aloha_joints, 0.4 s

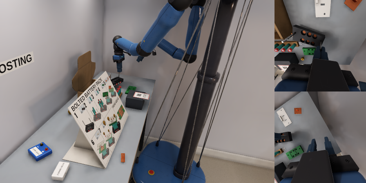R joints 6 -11 123 0 -87 0, 448 -250 184, 42 -4 -91, -9 -100 0, 30. L joints -30 31 62 4 -99 33, 519 -51 130, -12 -1 -99, 5 -100 0, 6. Torso joints 804. Base. Camera -169 1193 652, 35 -83 -44, -90 -43 10
[-0.517, 0.537, 1.078, 0.067, -1.719, 0.578, 0.06, 0.096, -0.194, 2.142, 0.004, -1.514, -0.004, 0.32, 0.804, 0.000, 0.000, 0.000]

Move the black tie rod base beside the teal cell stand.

[-0.514, 0.535, 0.982, 0.070, -1.637, 0.569, 0.00, 0.096, -0.195, 2.143, 0.004, -1.514, -0.004, 0.32, 0.804, 0.000, 0.000, 0.000]
